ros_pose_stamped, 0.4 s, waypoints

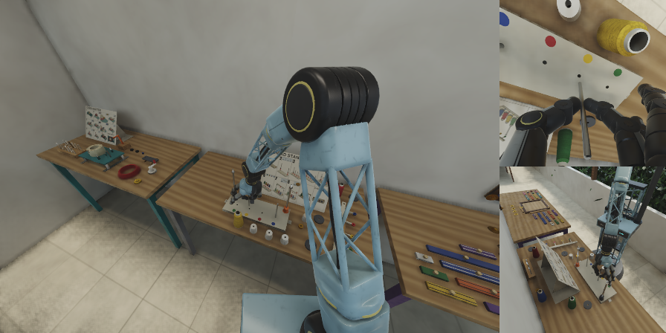R 639 233 93, 22 9 -97, -5 100 8, 2, tips 0 -15 175, 30 95 176, 0 10 178, -30 95 176. Base. Camera 26 206 828, 77 3 -64, 3 -100 0
pose: {position: {x: 0.6395, y: 0.2327, z: 0.0934}, orientation: {x: -0.022, y: 0.993, z: 0.041, w: 0.112}}
gripper: {position: 0.0019}
thumb: {thumb_x: 0.0000, thumb_y: -0.0147, thumb_z: 0.1752}
index: {index_x: 0.0303, index_y: 0.0953, index_z: 0.1763}
middle: {middle_x: 0.0000, middle_y: 0.0105, middle_z: 0.1776}
ring: {ring_x: -0.0303, ring_y: 0.0947, ring_z: 0.1765}
base: {forward: 0.0000, left: 0.0000, turn_left: 0.000}

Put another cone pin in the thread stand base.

pose: {position: {x: 0.6395, y: 0.2327, z: 0.0874}, orientation: {x: -0.022, y: 0.992, z: 0.041, w: 0.113}}
gripper: {position: 0.0000}
thumb: {thumb_x: 0.0000, thumb_y: -0.0016, thumb_z: 0.1698}
index: {index_x: 0.0303, index_y: 0.0961, index_z: 0.1756}
middle: {middle_x: 0.0000, middle_y: -0.0114, middle_z: 0.1665}
ring: {ring_x: -0.0303, ring_y: 0.0944, ring_z: 0.1766}
base: {forward: -0.0002, left: 0.0000, turn_left: 0.001}
